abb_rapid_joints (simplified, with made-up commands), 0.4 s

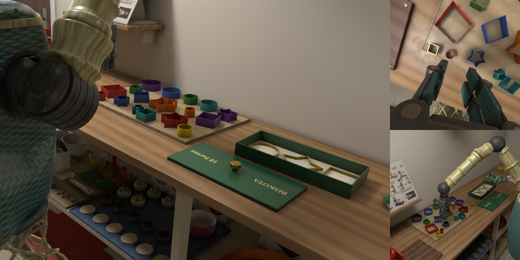R joints 144 -3 40 100 -25 -53 55, 652 138 162, -1 0 -100, -5 -100 0, 39. Torso joints 566. Base. Camera -545 -835 533, 84 40 -37, 46 -88 9
MoveAbsJ [144.4,-3.2,40.3,100.0,-25.1,-52.8,54.5], v10, fine, tool0;
g_MoveTo 38.9;
Set_torso [566.0];
Set_base [0.0,0.0,0.0];

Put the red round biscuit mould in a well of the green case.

MoveAbsJ [139.6,-7.1,38.0,98.1,-25.7,-47.6,56.7], v200, fine, tool0;
Set_torso [564.5];
Set_base [0.2,0.0,0.0];
